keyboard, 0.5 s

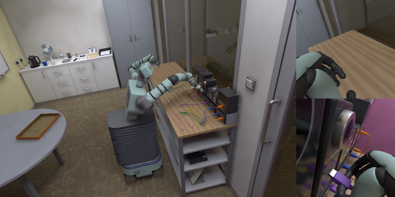R 403 890 1572, 51 86 -3, 16 -13 -98, 4, tips 15 27 91, 15 49 91, 5 38 52. L 33 771 2103, 52 85 3, 7 0 -100, 15, tips 14 -20 91, 14 -59 92, 6 -36 62. Base. Camera 1013, -7 49 87, 99 13 0

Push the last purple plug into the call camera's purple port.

R> d4 r1 w1 x4 thumb 1 8 -6 index 1 -5 -4 middle 0 -1 1
